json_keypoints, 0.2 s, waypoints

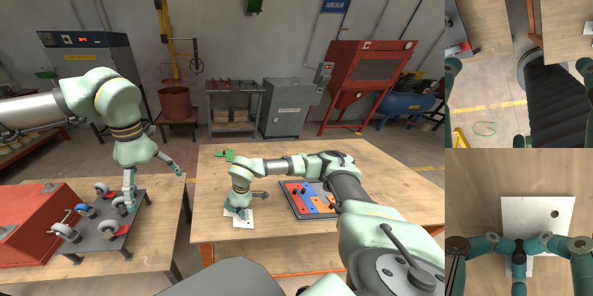R 390 -238 15, 0 0 -100, -51 86 0, 10, tips 0 -13 132, 12 7 132, -11 7 132. L 451 32 262, 0 0 -100, 0 -100 0, 142, tips 0 82 147, 71 -41 147, -71 -41 147. Base. Head -24 35. Camera 107 -38 581, 74 -34 -58, -41 -91 0
{"right": {"points": [390.0, -238.1, 135.1, 397.5, -251.6, 15.2, 382.0, -225.3, 15.1], "thumb": [0.0, -12.8, 132.1], "index": [11.6, 6.8, 131.9], "middle": [-11.5, 6.9, 132.1]}, "left": {"points": [451.7, 31.9, 381.7, 451.4, -48.9, 261.6, 451.3, 113.2, 261.9], "thumb": [0.0, 82.0, 146.6], "index": [71.1, -41.0, 146.5], "middle": [-71.1, -41.0, 146.5]}, "base": [0.0, 0.0, 0.000], "head": [-0.427, 0.619]}

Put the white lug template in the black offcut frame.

{"right": {"points": [389.8, -238.8, 137.1, 394.9, -247.0, 17.1, 384.5, -229.9, 17.2], "thumb": [0.0, -1.8, 123.0], "index": [-5.4, -3.2, 117.8], "middle": [6.5, -3.3, 118.0]}, "left": {"points": [451.3, 32.2, 382.0, 451.0, -48.7, 261.9, 450.9, 113.4, 262.1]}, "base": [0.2, 0.0, 0.000]}
